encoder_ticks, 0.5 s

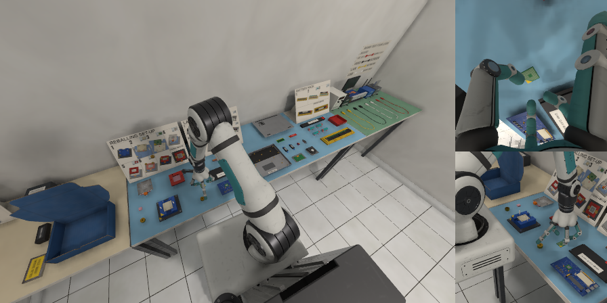R joints -15 47 112 1 21 94, 510 121 41, 0 0 -100, 18 -98 0, 44, tips 0 -30 133, 112 -36 130, 18 24 132, -17 24 132, -112 -37 130. Torso joints 775. Base. Camera 13 158 916, 59 -25 -77, -39 -92 0
1879,2578,3325,2056,2291,3116,44,0,-30,133,112,-36,130,18,24,132,-17,24,132,-112,-37,130,775,0,0,2048

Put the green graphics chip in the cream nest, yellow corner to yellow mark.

1879,2638,3298,2057,2257,3113,44,0,-30,133,113,-36,129,18,25,132,-18,24,132,-112,-37,129,775,0,0,2048
